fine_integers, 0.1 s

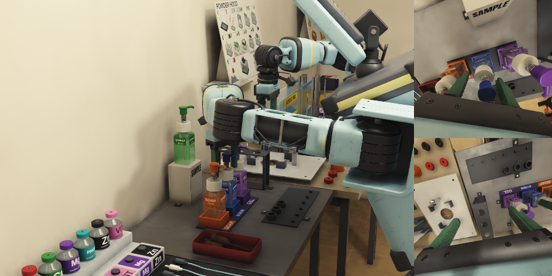R 468 -282 1036, 0 0 -100, 0 100 0, 110. L 531 -52 935, 0 -2 -100, -50 -87 2, 60. Base. Camera -62 1424 1491, 39 -88 -28, -92 -40 -2
46803,-28158,103573,-78,-31377,-60,11000,53062,-5230,93487,30175,-8086,6,5998,0,0,0

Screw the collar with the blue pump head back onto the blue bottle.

46765,-28175,103563,-78,-31379,-60,11000,52951,-5053,98086,30183,-8089,7,5998,4,7,1
